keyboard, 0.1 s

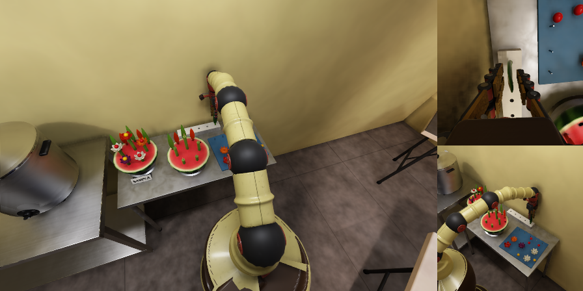R -22 851 880, 0 100 1, 30 0 -95, 24. Camera 982, 0 81 59, 100 0 0

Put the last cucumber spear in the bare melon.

> s1
